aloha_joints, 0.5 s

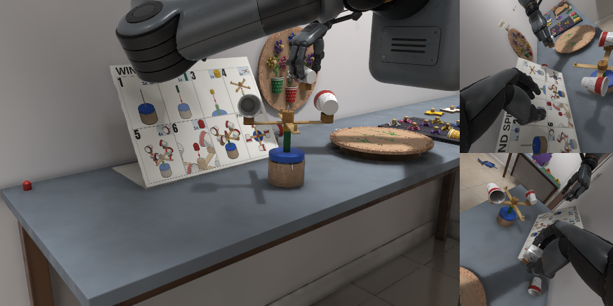R joints 53 63 -43 108 107 -72 -44, 535 -127 227, 0 1 -100, -3 100 1, 36, tips 17 21 123, 26 74 124, 6 74 124, -13 41 60. L joints 32 61 -10 115 90 -84 -19, 540 220 290, 1 0 -100, -44 90 0, 33, tips 17 -22 123, 26 -72 124, 6 -72 124, -13 -41 67. Torso joints 669. Base. Camera -357 727 360, 80 -54 -28, -56 -83 -1
[0.560, 1.067, -0.182, 2.008, 1.575, -1.468, -0.338, 0.35, 0.017, -0.022, 0.123, 0.026, -0.072, 0.124, 0.006, -0.072, 0.124, -0.013, -0.041, 0.067, 0.923, 1.108, -0.759, 1.877, 1.867, -1.253, -0.760, 0.38, 0.017, 0.021, 0.123, 0.026, 0.074, 0.124, 0.006, 0.074, 0.124, -0.013, 0.041, 0.060, 0.669, 0.000, 0.000, 0.000]

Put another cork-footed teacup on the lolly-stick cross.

[0.560, 1.067, -0.181, 2.008, 1.576, -1.468, -0.338, 0.35, 0.017, -0.022, 0.123, 0.026, -0.072, 0.125, 0.006, -0.072, 0.124, -0.013, -0.041, 0.067, 1.125, 0.793, -0.849, 1.749, 2.003, -1.570, -1.135, 0.22, 0.017, 0.025, 0.123, 0.026, 0.072, 0.124, 0.006, 0.073, 0.124, -0.013, 0.041, 0.060, 0.669, 0.000, 0.000, 0.000]
